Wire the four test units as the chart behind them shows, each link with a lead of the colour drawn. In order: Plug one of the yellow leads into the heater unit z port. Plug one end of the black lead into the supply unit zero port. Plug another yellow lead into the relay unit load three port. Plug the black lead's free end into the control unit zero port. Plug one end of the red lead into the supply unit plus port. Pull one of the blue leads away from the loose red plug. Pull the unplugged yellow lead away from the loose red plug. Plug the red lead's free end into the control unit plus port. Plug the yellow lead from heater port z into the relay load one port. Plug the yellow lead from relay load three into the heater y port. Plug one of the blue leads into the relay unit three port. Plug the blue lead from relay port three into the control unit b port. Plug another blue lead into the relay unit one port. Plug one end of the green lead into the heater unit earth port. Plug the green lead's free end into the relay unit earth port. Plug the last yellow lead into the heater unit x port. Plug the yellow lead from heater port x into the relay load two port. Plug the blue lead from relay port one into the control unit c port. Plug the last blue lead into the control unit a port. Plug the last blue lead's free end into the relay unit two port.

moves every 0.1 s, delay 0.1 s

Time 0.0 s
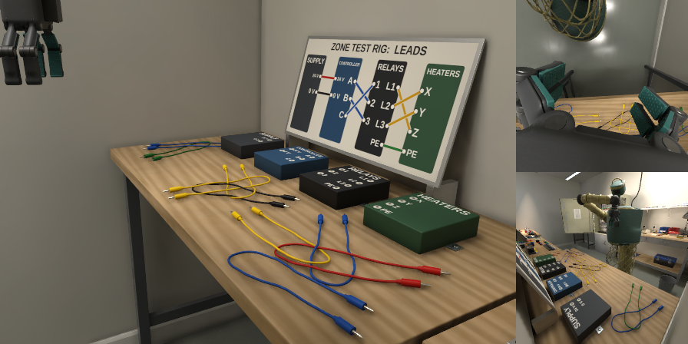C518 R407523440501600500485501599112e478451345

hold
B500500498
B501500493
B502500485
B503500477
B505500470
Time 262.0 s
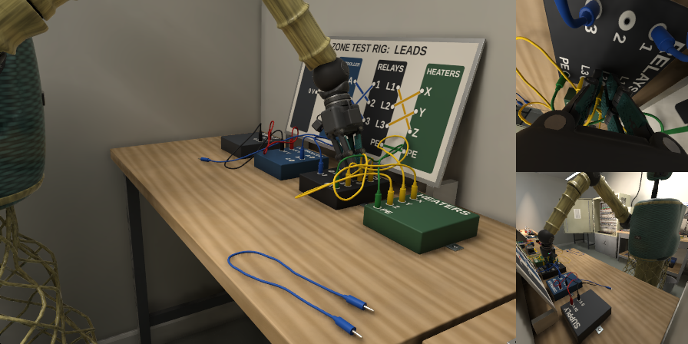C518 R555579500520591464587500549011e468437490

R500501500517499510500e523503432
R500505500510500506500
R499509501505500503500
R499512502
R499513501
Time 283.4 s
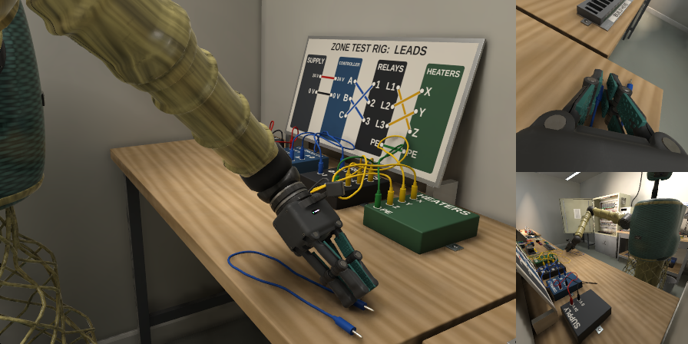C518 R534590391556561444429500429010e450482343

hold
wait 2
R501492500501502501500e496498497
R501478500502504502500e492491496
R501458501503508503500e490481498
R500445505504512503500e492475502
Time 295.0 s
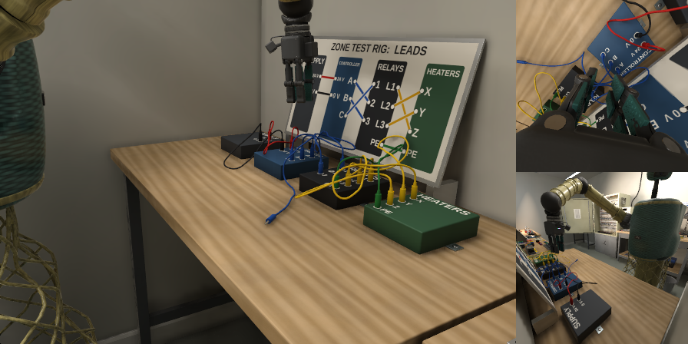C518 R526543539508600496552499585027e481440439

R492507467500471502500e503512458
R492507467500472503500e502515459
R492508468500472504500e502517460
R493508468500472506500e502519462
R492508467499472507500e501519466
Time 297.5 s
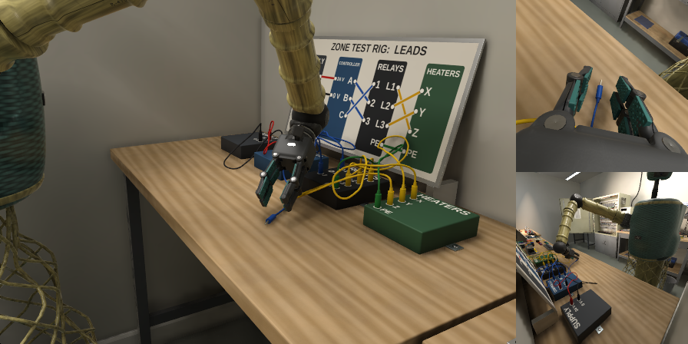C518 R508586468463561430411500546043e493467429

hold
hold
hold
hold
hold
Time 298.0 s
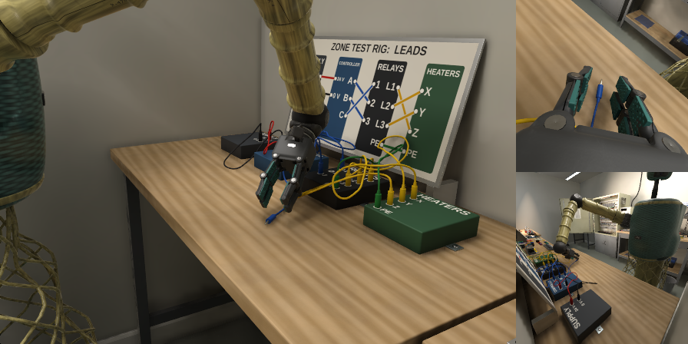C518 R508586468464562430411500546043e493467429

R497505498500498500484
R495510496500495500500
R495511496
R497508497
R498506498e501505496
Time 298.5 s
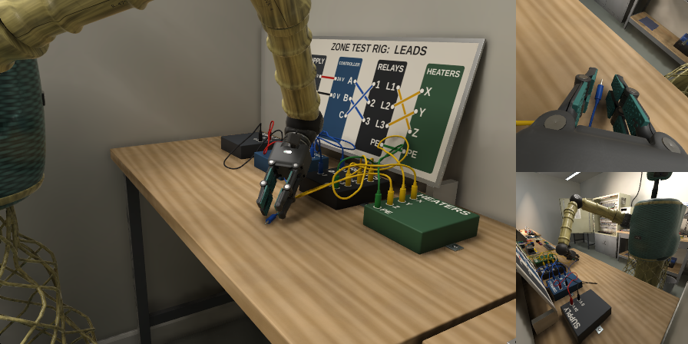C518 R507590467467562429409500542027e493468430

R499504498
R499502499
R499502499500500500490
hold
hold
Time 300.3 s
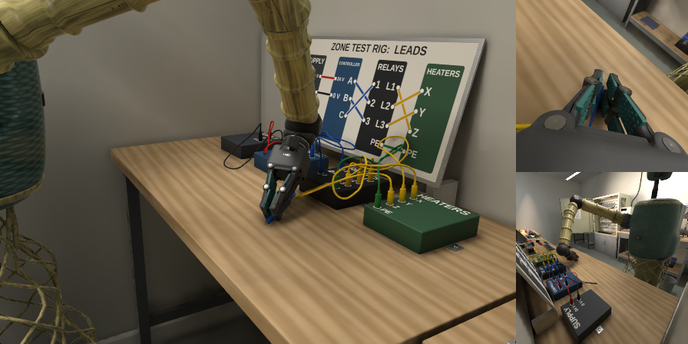C518 R507591466467562429409500542010e494469429

R498456500503498499500e487472480
R496445501505496497500e482466472
R494441509510494496500e477462468
R491444519514491495500e476465469
R488455531518488494500e479474472
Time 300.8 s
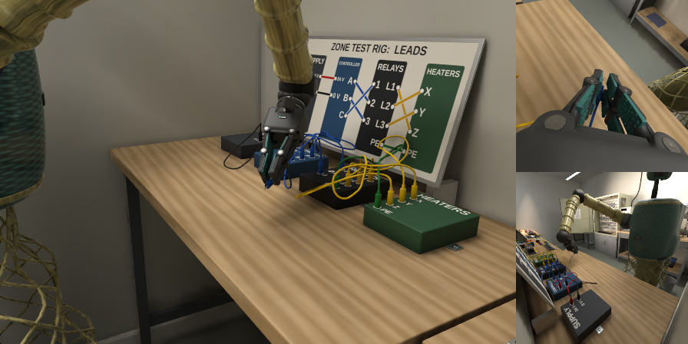C518 R505568467474570433407500537010e485453417

R486467541522486494500e483483475
R490476545524486495500e488492477
R497482545525486497500e493501477
R507487544525485498500e498510477
R517491543526485499500
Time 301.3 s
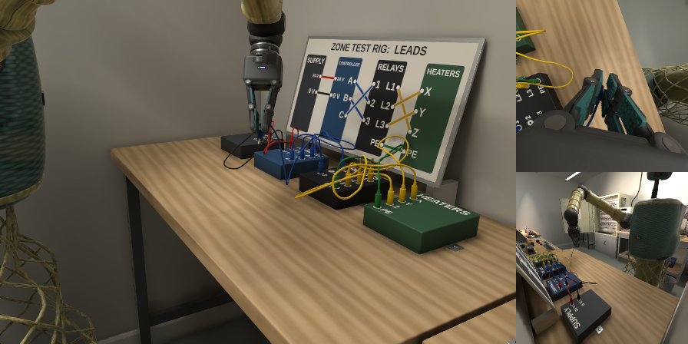C518 R500550488496593462401500512010e477445404

R523493542526485500500
R526494539526485502500
R534499531526485503500e509538476
R545506521526485505500e511547474
R554512513526485506500e511551477
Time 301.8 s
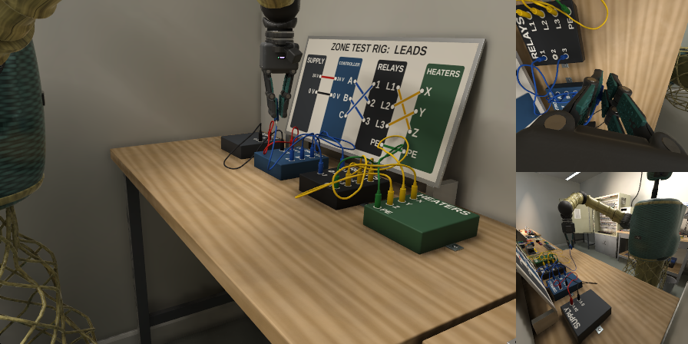C518 R513546510499600507401500483010e479457394

R558515509526486507500e512550486
R556520507525486508500e513539500
R553524505523487508500e515526515
R539530502518490507500e513520517
R524535498511494504500
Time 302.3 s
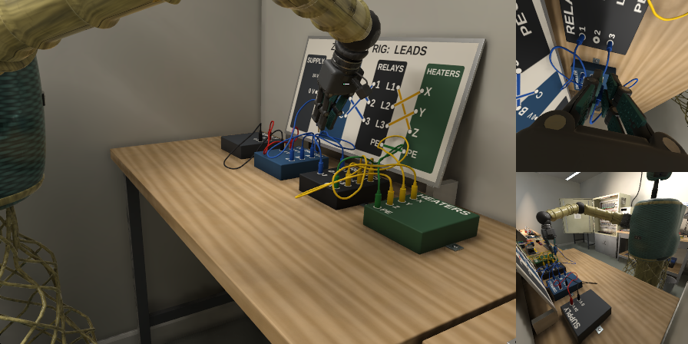C518 R541554514478586546410499457010e486478392

R512531496506497502500
R505522496503498501500
R501518498
R500517500
R499515501
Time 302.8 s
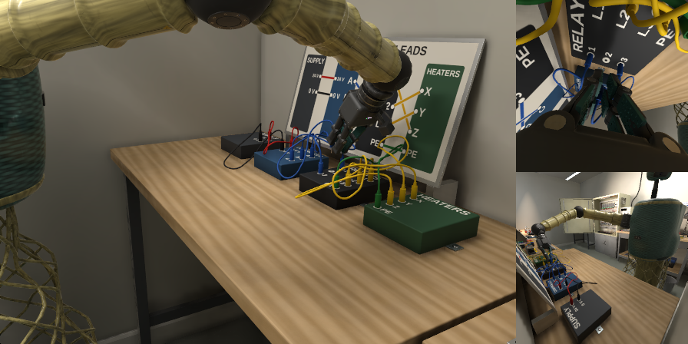C518 R548568513470579554413501451010e490487395

R499511501
R500506500
R500503500
hold
hold
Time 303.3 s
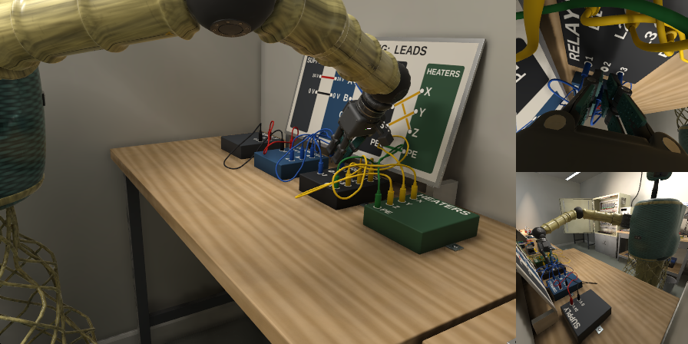C518 R548574513470579554413501451010e490489396

hold
hold
hold
hold
R500505500501500501500
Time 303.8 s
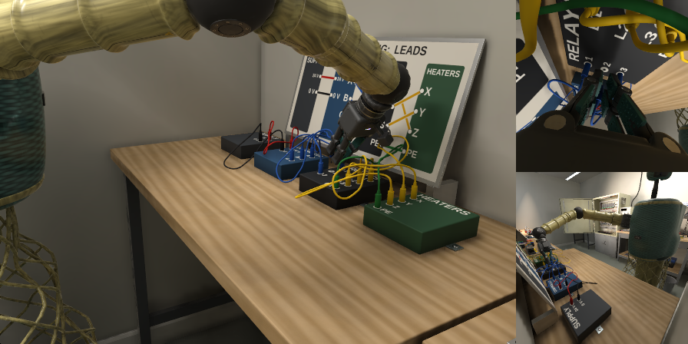C518 R548574513470579554413501451010e491489396

R500510499502501502500
R500511499
R500509500
R500506501
R499505501
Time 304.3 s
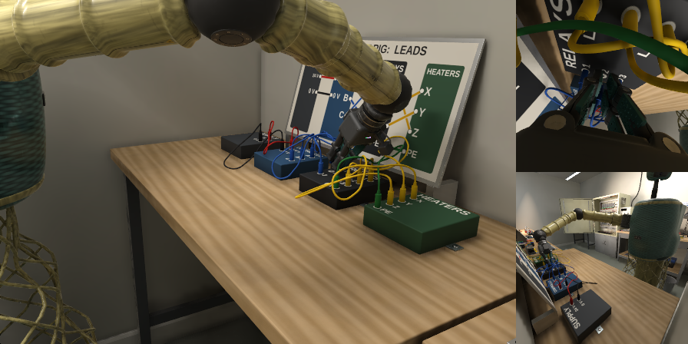C518 R549578512469577555413500451010e491492396

R499504500
R500503500
hold
R499501501
hold
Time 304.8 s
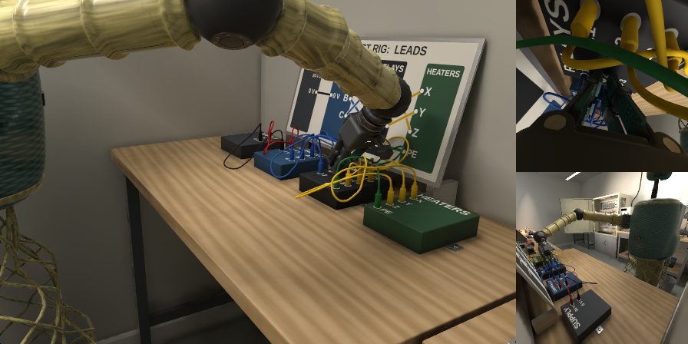C518 R549580512469577555413500452010e491493396

hold
R499501501495500498500
R499501501490500495500
R499501500485500492500e501476515
R499501500483500490500
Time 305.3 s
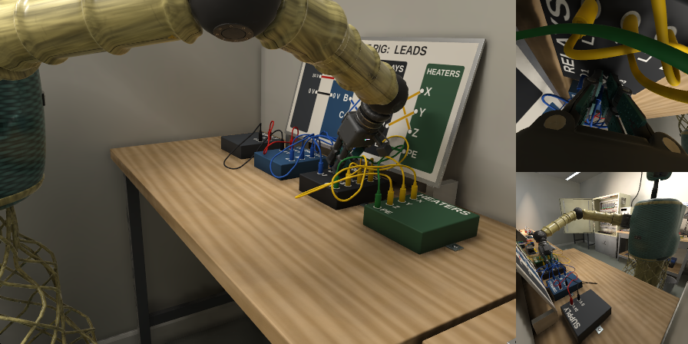C518 R549580513472582550413500452010e491489398

R500500500481500490500
R500500500481499490500
R500500501482499490500
R499502500485500492500
R500506500491500495500
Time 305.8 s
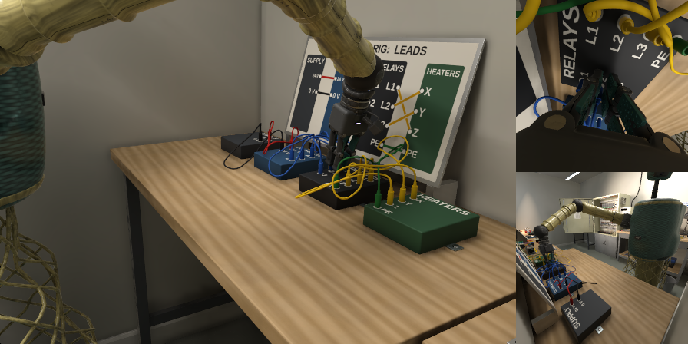C518 R548579513488597522413500451011e491472411

R500510499
R500513499
R500514499
R500513499
hold
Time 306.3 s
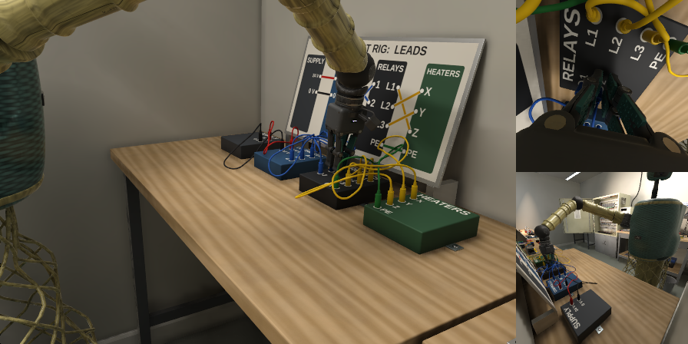C518 R548580513492598516413501451010e491469415

R500507500
R500503500
R500502500
hold
hold
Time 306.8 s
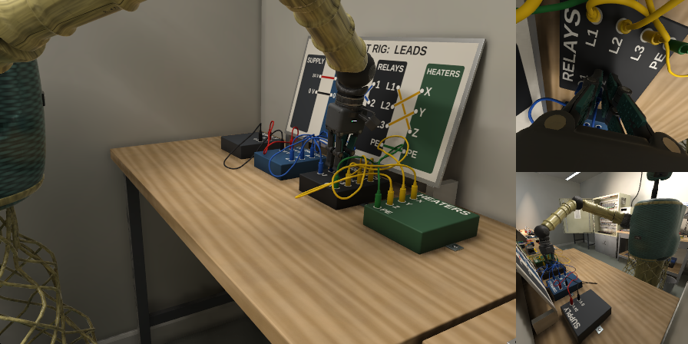C518 R548580513492599515413500451010e491469416

R500501500499501500510
R500500500499501500508
hold
R500496500500500500509
R501487497e498498493
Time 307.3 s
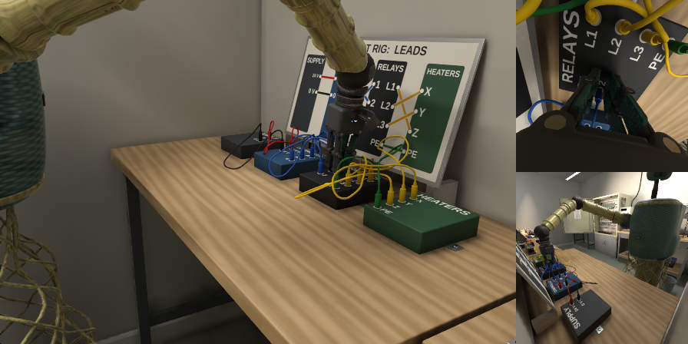C518 R548580513492599514412500452019e491468416

R503477494e496495489
R505463490
R506452489
R503444491498499499500
R498443493496499498500e486473494
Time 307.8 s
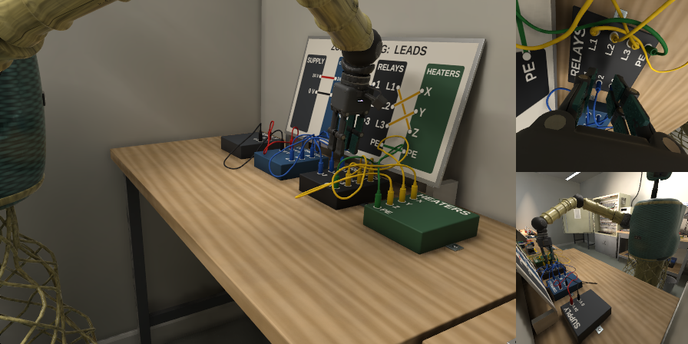C518 R551565509492599514412500452028e488463411

R489446492493500496500e484468496
R481454488490500495500e481465496
R473472485492500496500e482473490
R469490484495500498500e485485482
R475500486
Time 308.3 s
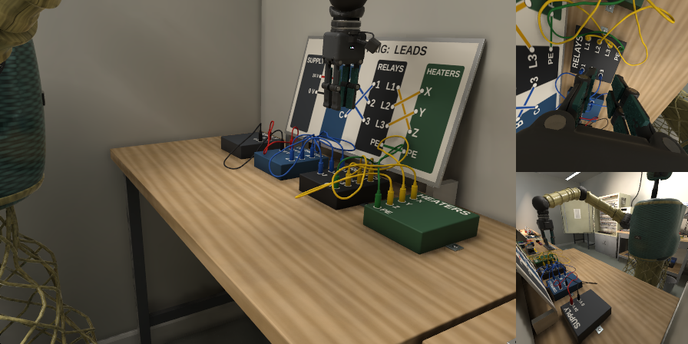C518 R544540503499600503413501451028e479447406

R485501491
R492501497
R497500500499500500500
R499500500
hold
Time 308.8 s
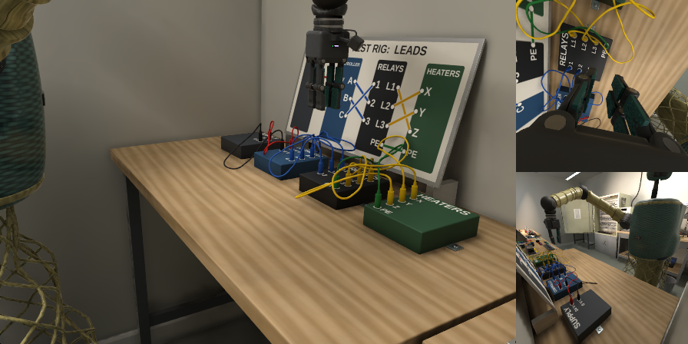C518 R536540499500600501413500451028e475444401

hold
hold
hold
hold
hold
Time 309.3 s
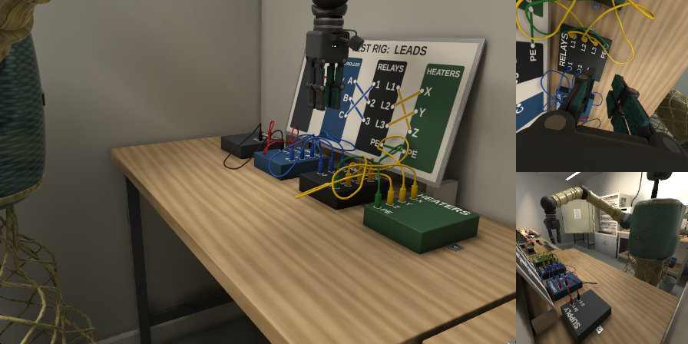C518 R536540498500600500413500451028e475444401

hold
hold
hold
hold
hold
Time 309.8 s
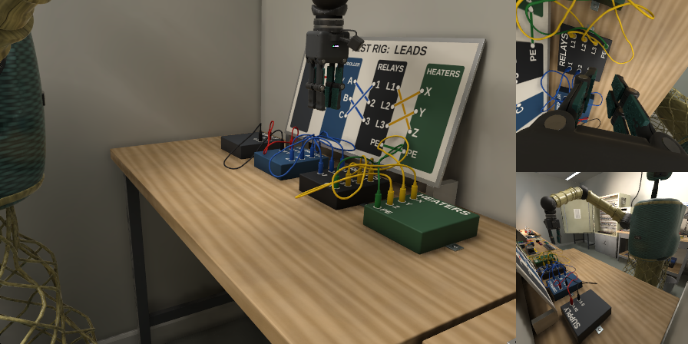C518 R536540498500600500413500451028e475444401

done
